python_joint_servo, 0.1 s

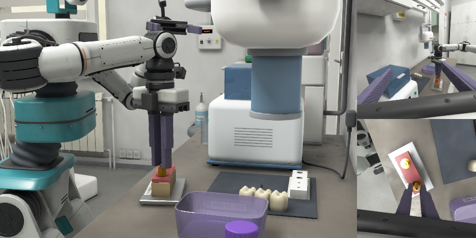R joints 80 72 -74 117 -91 96 -11, 392 -340 928, 0 0 -100, 81 -58 1, 19. L joints 30 40 20 125 -67 78 -13, 394 175 1230, 35 -93 -7, -93 -35 7, 128. Torso joints 344. Base. Camera 512 -1358 1203, -8 98 -17, 100 8 -1
right.servo_j([1.390, 1.263, -1.299, 2.034, -1.581, 1.682, -0.188])
right.gripper.move(0.019)
left.servo_j([0.518, 0.701, 0.356, 2.177, -1.176, 1.367, -0.232])
left.gripper.move(0.128)
torso.move(0.344)
base.move(0.000, 0.000, 0.000)

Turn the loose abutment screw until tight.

right.servo_j([1.378, 1.256, -1.285, 2.026, -1.580, 1.693, -0.643])
